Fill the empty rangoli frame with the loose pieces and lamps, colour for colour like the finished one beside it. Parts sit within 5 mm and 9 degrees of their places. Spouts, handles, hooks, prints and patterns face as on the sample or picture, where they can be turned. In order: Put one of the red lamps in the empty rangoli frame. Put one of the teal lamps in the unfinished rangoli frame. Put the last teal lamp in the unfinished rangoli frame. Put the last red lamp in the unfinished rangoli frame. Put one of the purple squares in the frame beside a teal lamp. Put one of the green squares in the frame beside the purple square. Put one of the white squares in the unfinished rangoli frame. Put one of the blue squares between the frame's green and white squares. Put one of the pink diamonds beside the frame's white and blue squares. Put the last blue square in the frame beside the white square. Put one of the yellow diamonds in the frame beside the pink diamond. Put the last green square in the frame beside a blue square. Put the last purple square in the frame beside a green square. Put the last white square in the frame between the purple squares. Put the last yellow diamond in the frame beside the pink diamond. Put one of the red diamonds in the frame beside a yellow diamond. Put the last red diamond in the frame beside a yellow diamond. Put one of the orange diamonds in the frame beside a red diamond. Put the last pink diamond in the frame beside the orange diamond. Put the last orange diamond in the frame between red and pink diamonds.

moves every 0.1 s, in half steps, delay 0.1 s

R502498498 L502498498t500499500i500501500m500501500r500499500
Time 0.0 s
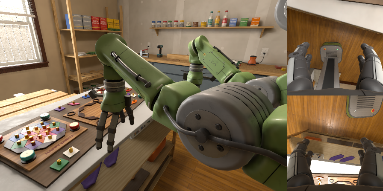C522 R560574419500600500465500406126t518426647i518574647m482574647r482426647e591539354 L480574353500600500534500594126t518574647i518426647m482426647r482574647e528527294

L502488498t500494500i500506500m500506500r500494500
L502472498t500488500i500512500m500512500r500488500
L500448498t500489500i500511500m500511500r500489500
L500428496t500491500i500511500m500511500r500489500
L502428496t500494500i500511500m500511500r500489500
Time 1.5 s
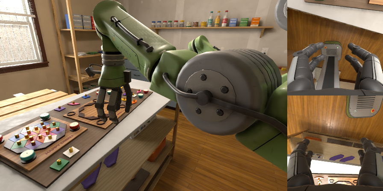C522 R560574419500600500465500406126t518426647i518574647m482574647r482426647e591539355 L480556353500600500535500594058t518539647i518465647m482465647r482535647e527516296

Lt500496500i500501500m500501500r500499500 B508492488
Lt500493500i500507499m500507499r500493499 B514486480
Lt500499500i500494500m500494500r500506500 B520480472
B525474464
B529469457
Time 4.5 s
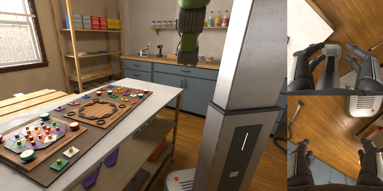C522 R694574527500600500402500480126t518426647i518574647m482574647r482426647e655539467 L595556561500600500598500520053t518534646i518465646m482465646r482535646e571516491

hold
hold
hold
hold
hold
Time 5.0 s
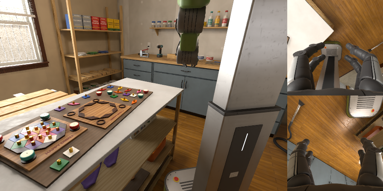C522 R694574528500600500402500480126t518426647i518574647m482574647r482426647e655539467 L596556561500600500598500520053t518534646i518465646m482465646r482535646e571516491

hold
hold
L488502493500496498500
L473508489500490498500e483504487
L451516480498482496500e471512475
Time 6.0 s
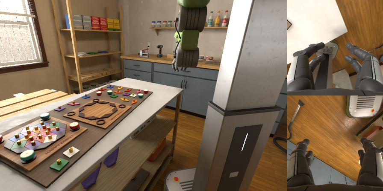C522 R694574527500600500402500480126t518426647i518574647m482574647r482426647e655539467 L567567550511599498583492555053t518534646i518465646m482465646r482535646e557524478

L394540459492460492500
L396538459490462492500
L394538459490462492500
L394540459490462492500
L392540461490462492500
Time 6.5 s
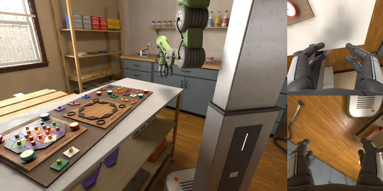C522 R694574528500600500402500480126t518426647i518574647m482574647r482426647e655539467 L541576540520598495560492580053t518534646i518465646m482465646r482535646e546530470

L394542461488462493500
L396542463488464493500
L402542464488466495500
L423540471490472496500
L445536480494480498500
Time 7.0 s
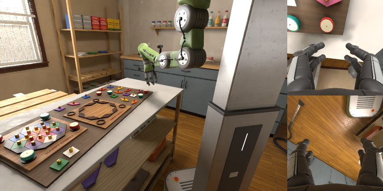C522 R694574528500600500402500480126t518426647i518574647m482574647r482426647e655539467 L516588531529595492531498595053t518534646i518465646m482465646r482535646e536533469

L469526487496490500500
L488512493498496500500
L498504498
L502500498
hold
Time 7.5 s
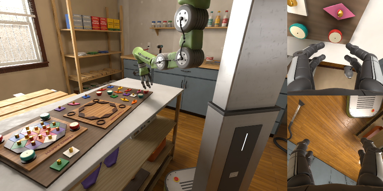C522 R694574527500600500402500480126t518426647i518574647m482574647r482426647e655539467 L511592530530595492526500597053t518534646i518465646m482465646r482535646e534535469

hold
hold
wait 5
L498502496
L496506496
L496512498500500502500
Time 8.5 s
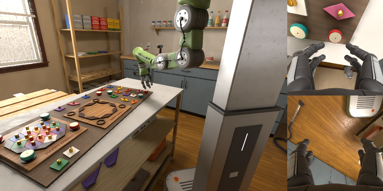C522 R694574527500600500402500480126t518426647i518574647m482574647r482426647e655539467 L511593529530595492526500597053t518534646i518465646m482465646r482535646e534535469

L498520498
L500528498
L500530500
L500528498
L500520498
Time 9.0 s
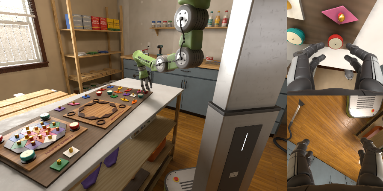C522 R694574528500600500402500480126t518426647i518574647m482574647r482426647e655539467 L511600529529595492526500596053t518534646i518465646m482465646r482535646e534539469

L500512498
L500504498
hold
hold
Lt500495500i500505500m500505500r500495500
Lt500490500i500510500m500510500r500490500
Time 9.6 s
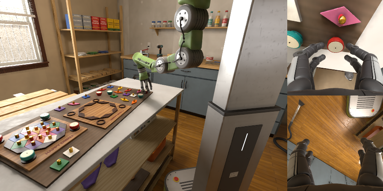C522 R694574527500600500402500480126t518426647i518574647m482574647r482426647e655539467 L510601529529595492526500597053t518534646i518465646m482465646r482535646e534540469

Lt500497500i500505500m500505500r500495500
Lt500499500i500501500m500501500r500499500
Lt500500501i500499500m500503500r500497500
Lt500496499i500504499m500504499r500496499
Lt500492498i500510498m500510498r500490498
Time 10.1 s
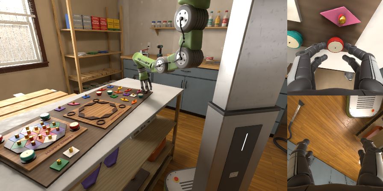C522 R694574527500600500402500480126t518426647i518574647m482574647r482426647e655539467 L510601529529595492526500597040t518528647i518471646m482474646r482526646e534540469

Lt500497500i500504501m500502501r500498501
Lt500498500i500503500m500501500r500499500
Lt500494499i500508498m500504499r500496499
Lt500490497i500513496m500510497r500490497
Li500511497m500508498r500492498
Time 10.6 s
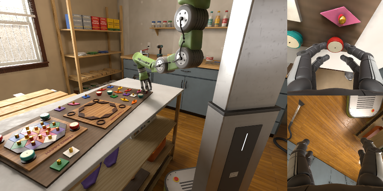C522 R694574527500600500402500480126t518426647i518574647m482574647r482426647e655539467 L510601529529595492526500597037t518526647i518473646m482481645r482519645e534540469

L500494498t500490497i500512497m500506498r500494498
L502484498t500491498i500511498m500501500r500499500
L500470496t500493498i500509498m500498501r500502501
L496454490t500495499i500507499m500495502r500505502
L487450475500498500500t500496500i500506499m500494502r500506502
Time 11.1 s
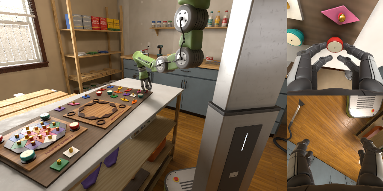C522 R694574528500600500402500480126t518426647i518574647m482574647r482426647e655539467 L510597529529595492526500597036t518526646i518473647m482485644r482515644e534537469

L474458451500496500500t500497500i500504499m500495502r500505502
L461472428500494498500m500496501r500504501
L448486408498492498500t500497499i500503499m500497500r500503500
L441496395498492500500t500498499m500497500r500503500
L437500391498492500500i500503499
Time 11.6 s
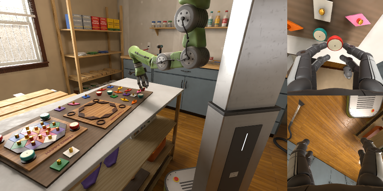C522 R694574527500600500402500480126t518426647i518574647m482574647r482426647e655539467 L500589512530595494521499598038t518526647i518472647m482478646r482522646e534533458

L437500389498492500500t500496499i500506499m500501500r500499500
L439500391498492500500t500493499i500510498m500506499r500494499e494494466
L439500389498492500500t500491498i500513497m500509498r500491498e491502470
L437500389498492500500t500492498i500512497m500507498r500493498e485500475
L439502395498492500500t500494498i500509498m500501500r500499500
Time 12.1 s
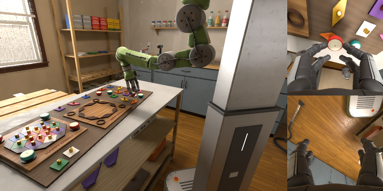C522 R694574528500600500402500480126t518426647i518574647m482574647r482426647e655539467 L484589483531595497513499599036t518525647i518473646m482483645r482517645e532531449

L446508406498492502500t500496499i500506499m500496501r500504501
L459516426498494502500t500497499i500505499m500494502r500506502
L474526449i500504499m500495501r500505501
L487526473t500498499i500503499m500496501r500504501
L493518488
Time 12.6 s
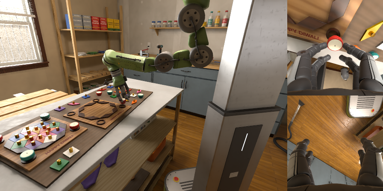C522 R694574527500600500402500480126t518426647i518574647m482574647r482426647e655539467 L473593464531595498507500600038t518526647i518472647m482479646r482521646e528533445

L500510496i500505499m500499500r500501500
L502504500t500494499i500508498m500503499r500497499
Lt500493498i500511497m500506498r500494498
Lt500492498i500511497m500507498r500494498
Lt500493498i500510498m500504499
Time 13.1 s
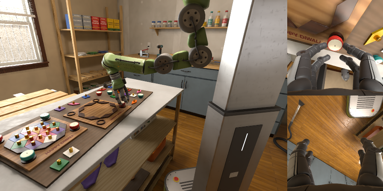C522 R694574527500600500402500480126t518426647i518574647m482574647r482426647e655539467 L472595463530595497508500600037t518526647i518473646m482482645r482518645e528534445

L500496500t500494499i500508499m500500501r500500501
L502494502t500495499i500507499m500497501r500503501
Lt500496499i500506499m500496501r500504501
L502502500t500497500i500505499m500496501r500504501
L502506500t500498500i500504499m500496501r500504501
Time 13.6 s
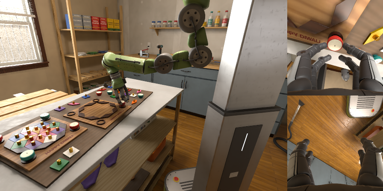C522 R694574527500600500402500480126t518426647i518574647m482574647r482426647e655539467 L472595464530595497508500600037t518526647i518472647m482481645r482519645e528534445

L502508500
L500508498i500503499m500497500
L500506498r500502500
L502504498t500497499m500499500r500501500
Lt500495499i500505500m500502500r500499500
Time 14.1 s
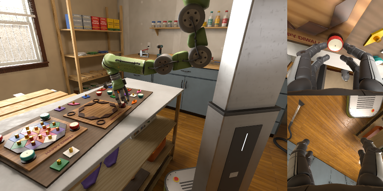C522 R694574527500600500402500480126t518426647i518574647m482574647r482426647e655539467 L472597464530595497508500600038t518527647i518473646m482477646r482523646e528535445

Lt500494498i500507499m500504499r500496499
Lt500493498i500508498m500505499r500494499
Lr500496499
Lt500495499i500506499m500501500r500499500
L498498500i500505499m500499500r500502500
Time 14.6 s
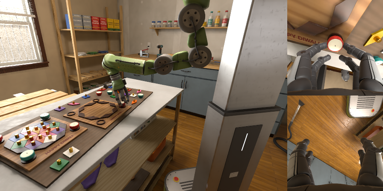C522 R694574527500600500402500480126t518426647i518574647m482574647r482426647e655539467 L472597464530595497508500600037t518526647i518473646m482481645r482518645e528535445

Lt500496499i500504499m500497500
Lt500497499i500504499m500497501r500503501
Li500504499m500497501r500503501
L502500498t500496499i500506499m500500501r500500501
L502502498t500495499i500508498m500503499r500498499
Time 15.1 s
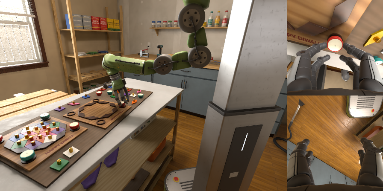C522 R694574527500600500402500480126t518426647i518574647m482574647r482426647e655539467 L472597464530595497508500600038t518526647i518472646m482478646r482521646e527535446

L502504498t500494499r500496499
L502504498r500498499
Lt500495499i500506499
L502502498m500499500r500501500
Lt500496499i500505499m500498500r500502500
